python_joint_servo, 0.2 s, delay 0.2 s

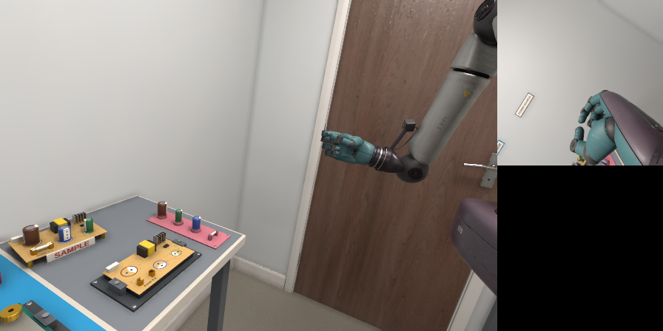R joints 84 49 12 121 102 88 -77, 380 -275 291, 77 62 17, 62 -78 4, 1, tips 18 33 104, 20 55 105, 6 44 73, -10 40 65, -21 40 58. Torso joints 752. Camera 388 404 358, 26 -93 -26, -95 -30 12
arm.servo_j([1.473, 0.854, 0.210, 2.118, 1.781, 1.540, -1.350])
arm.gripper.move(0.001)
arm.move_thumb(0.018, 0.033, 0.104)
arm.move_index(0.020, 0.055, 0.105)
arm.move_middle(0.006, 0.044, 0.073)
arm.move_ring(-0.010, 0.040, 0.065)
arm.move_little(-0.021, 0.040, 0.058)
torso.move(0.752)

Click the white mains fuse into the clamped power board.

arm.servo_j([1.467, 0.851, 0.208, 2.116, 1.767, 1.537, -1.349])
arm.gripper.move(0.006)
arm.move_thumb(0.018, 0.031, 0.106)
arm.move_index(0.018, 0.062, 0.108)
arm.move_middle(0.006, 0.044, 0.074)
arm.move_ring(-0.010, 0.040, 0.066)
arm.move_little(-0.021, 0.040, 0.059)
